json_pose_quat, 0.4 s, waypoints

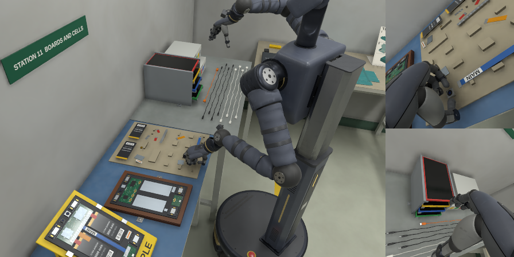R 504 -38 428, 0 0 -100, 100 0 0, 96, tips 15 -12 123, 21 106 124, 4 106 125, -13 107 122, -28 104 102. L 252 333 11, 2 2 -100, -80 -59 -3, 13, tips 17 -27 106, 17 -67 107, 7 -43 75, -10 -41 66, -21 -39 60. Base. Camera -428 1020 957, 57 -55 -61, -67 -74 5
{"right": {"position": [0.504, -0.038, 0.428], "rotation": [0.000, -0.707, -0.707, 0.000], "gripper": 0.096, "thumb": [0.015, -0.012, 0.123], "index": [0.021, 0.106, 0.124], "middle": [0.004, 0.106, 0.125], "ring": [-0.013, 0.107, 0.122], "little": [-0.028, 0.104, 0.102]}, "left": {"position": [0.252, 0.333, 0.011], "rotation": [0.014, -0.893, 0.450, -0.006], "gripper": 0.013, "thumb": [0.017, -0.027, 0.106], "index": [0.017, -0.067, 0.107], "middle": [0.007, -0.043, 0.075], "ring": [-0.010, -0.041, 0.066], "little": [-0.021, -0.039, 0.060]}, "base": [0.000, 0.000, 0.000]}

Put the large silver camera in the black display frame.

{"left": {"gripper": 0.004, "thumb": [0.017, -0.031, 0.106], "index": [0.018, -0.059, 0.108], "middle": [0.007, -0.044, 0.074]}}
